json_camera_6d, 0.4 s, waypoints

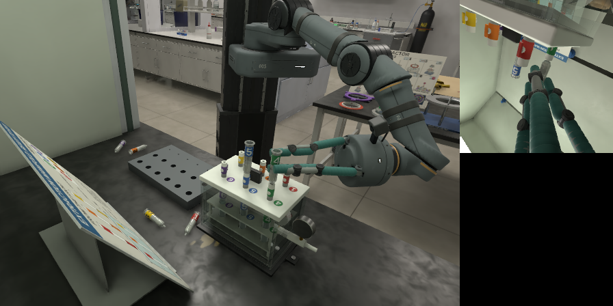R 87 19 508, -99 3 -16, 3 100 -2, 23. Camera 485, 5 -88 -48
{"arm": {"position": [0.087, 0.019, 0.508], "rotation": [-0.160, 0.028, 0.987, 0.031, 0.999, -0.023], "gripper": 0.023}}

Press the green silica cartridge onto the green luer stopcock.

{"arm": {"position": [0.085, 0.027, 0.512], "rotation": [-0.154, 0.020, 0.988, 0.037, 0.999, -0.015], "gripper": 0.000}}
